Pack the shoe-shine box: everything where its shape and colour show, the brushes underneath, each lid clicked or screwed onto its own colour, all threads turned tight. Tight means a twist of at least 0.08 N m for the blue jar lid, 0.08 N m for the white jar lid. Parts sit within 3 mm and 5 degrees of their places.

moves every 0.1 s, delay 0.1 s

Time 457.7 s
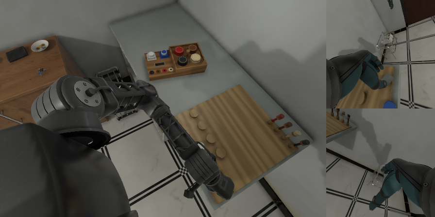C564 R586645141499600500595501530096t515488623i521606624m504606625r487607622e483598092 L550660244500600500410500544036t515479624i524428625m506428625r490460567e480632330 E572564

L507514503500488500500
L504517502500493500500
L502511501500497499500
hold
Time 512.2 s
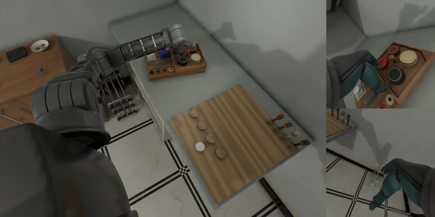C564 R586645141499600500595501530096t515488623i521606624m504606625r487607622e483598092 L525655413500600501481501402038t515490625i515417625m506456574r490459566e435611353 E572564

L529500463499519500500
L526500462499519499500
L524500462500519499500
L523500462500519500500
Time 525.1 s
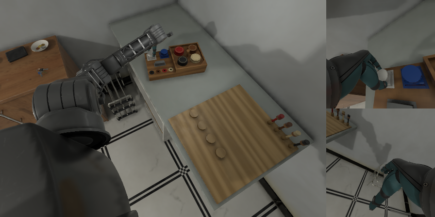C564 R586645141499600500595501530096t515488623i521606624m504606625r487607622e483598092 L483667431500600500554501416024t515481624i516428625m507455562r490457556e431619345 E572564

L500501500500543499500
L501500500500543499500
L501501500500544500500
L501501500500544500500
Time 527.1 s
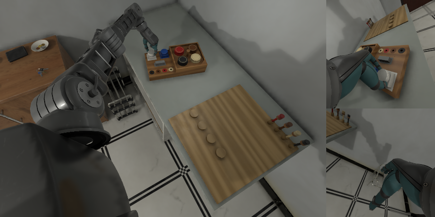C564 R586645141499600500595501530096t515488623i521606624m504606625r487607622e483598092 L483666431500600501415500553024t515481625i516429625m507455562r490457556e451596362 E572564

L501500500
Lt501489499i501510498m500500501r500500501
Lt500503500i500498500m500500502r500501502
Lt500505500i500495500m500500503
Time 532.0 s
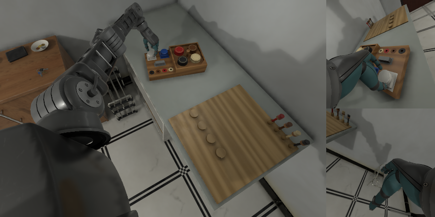C564 R586645141499600500595501530096t515488623i521606624m504606625r487607622e483598092 L484666430500600500415500553030t513485625i516425625m507456569r490458562e452596362 E572564

Lt501481498i502518497
Lt497483497i503516496
Lt496484497
Lt495484497i504515496
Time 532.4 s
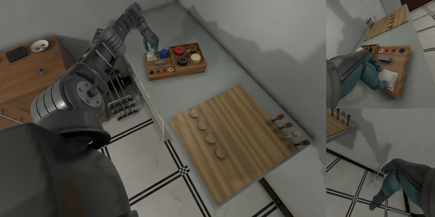C564 R586645141499600500595501530096t515488623i521606624m504606625r487607622e483598092 L484666431500600500415500553022t516480624i515431625m507456569r490458562e452596362 E572564

Lt496483497i505515496
Lt496482498i505515496
Lt497481498i505516496
Lt498482499i503516496
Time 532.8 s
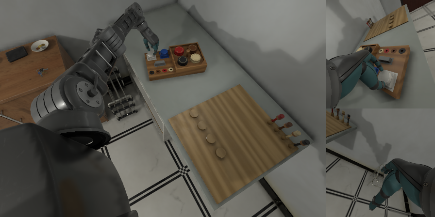C564 R586645141499600500595501530096t515488623i521606624m504606625r487607622e483598092 L484665431500600500415500553017t507477624i521433625m507456569r490458562e452596362 E572564

Lt498485499i502515496
Lt500486499
L499504499t493505500i505498500
Lt493509500i506495501
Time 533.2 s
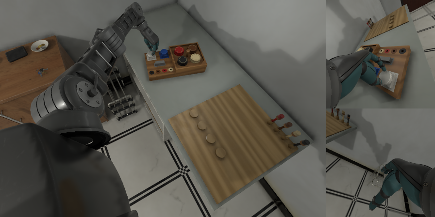C564 R586645141499600500595501530096t515488623i521606624m504606625r487607622e483598092 L484665431500600500415500553003t500466624i531440624m507456569r490458562e452596362 E572564

Lt493512500i505493501
Lt499514501i500491501
Lt511512500i490491500
Lt519510500i481491500
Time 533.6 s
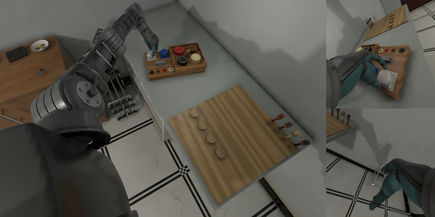C564 R586645141499600500595501530096t515488623i521606624m504606625r487607622e483598092 L484666430500600500415500553017t494476624i535433625m507456569r490458562e452596362 E572564

Lt520507500i482494500
Lt513499499i489502499
Lt506489499i497511499
Lt502482497i501518497
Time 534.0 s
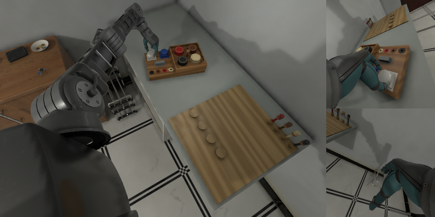C564 R586645141499600500595501530096t515488623i521606624m504606625r487607622e483598092 L484666430500600500415500553030t515485625i515425625m507456569r490458562e452596362 E572564

Lt497482497i502517497
hold
Lt496484497i503514496
Lt496484497i505515496
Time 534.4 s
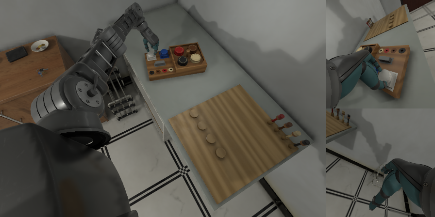C564 R586645141499600500595501530096t515488623i521606624m504606625r487607622e483598092 L484666431500600500415500553021t513480624i515432625m507456569r490458562e452596362 E572564

Lt496482497i506515495
Lt496481498i506516496
Lt497481498i505516496
Lt498484499i503514497
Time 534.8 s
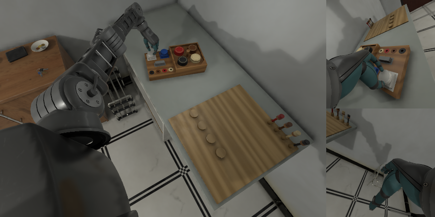C564 R586645141499600500595501530096t515488623i521606624m504606625r487607622e483598092 L484665431500600500415500553013t506473624i522435624m507456569r490458562e452596362 E572564

Lt499485499i500515496
Lt493504501i505499501
Lt493508501i505496501
Lt493511500i505494501
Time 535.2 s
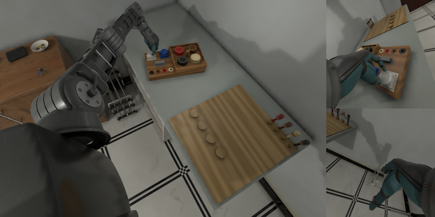C564 R586645141499600500595501530096t515488623i521606624m504606625r487607622e483598092 L484665431500600500415500553003t499466624i531440624m507456569r490458562e452596362 E572564

Lt498510500i503492501
L499504498t507510500i495489500
Lt517510500i486488500
Lt521508500i482489501
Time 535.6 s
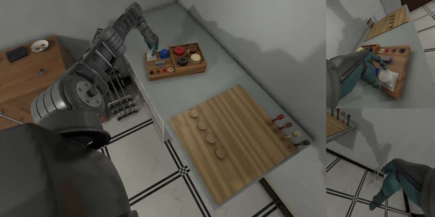C564 R586645141499600500595501530096t515488623i521606624m504606625r487607622e483598092 L483665431500600500415500553020t498480625i530434624m507456569r490458562e452596362 E572564

Lt516503499i486494501
Lt508493499i493503500
Lt503485498i500515498
Lt501481497i502518496
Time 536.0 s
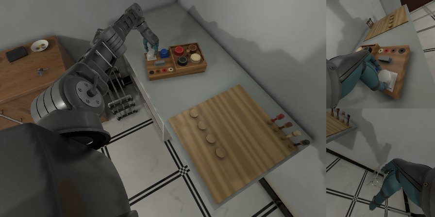C564 R586645141499600500595501530096t515488623i521606624m504606625r487607622e483598092 L484666430500600500415500553028t516484624i514427625m507456569r490458562e452596362 E572564

Lt497483497i503516496
Lt496484497i503515496
Lt495483497i504515496
Lt495482497i505515496
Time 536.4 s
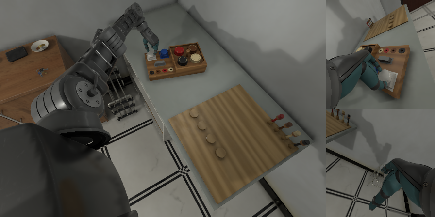C564 R586645141499600500595501530096t515488623i521606624m504606625r487607622e483598092 L483666431500600500415500553022t513481624i515432625m507456569r490458562e452596362 E572564

Lt496481498i506516496
Lt496480498i505517496
Lt498480498i504518495
Lt500481498i501518495
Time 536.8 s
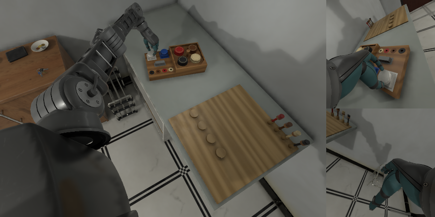C564 R586645141499600500595501530096t515488623i521606624m504606625r487607622e483598092 L484666431500600500415500553016t503475624i526434625m507456569r490458562e452596362 E572564

Lt503483499
Lt495505501i505498501
Lt494509500i505495501
Lt495511500i504494501
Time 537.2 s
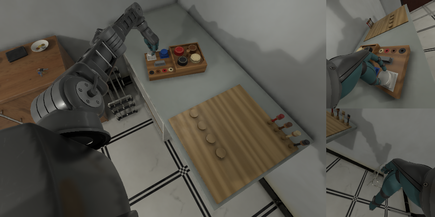C564 R586645141499600500595501530096t515488623i521606624m504606625r487607622e483598092 L484665431500600501415500553005t498467624i532439624m507456569r490458562e452596362 E572564

Lt502513500i497492500
Lt513511501i488491500
Lt520509500i481491500
Lt518505500i483496500
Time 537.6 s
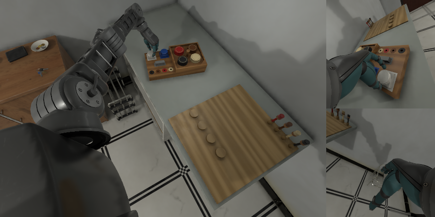C564 R586645141499600500595501530096t515488623i521606624m504606625r487607622e483598092 L484666430500600500415500553023t499480625i531430625m507456569r490458562e452596362 E572564

Lt511497499i490503499
Lt505488498i498513498
Lt502481497i502518497
Lt498483497i503517497
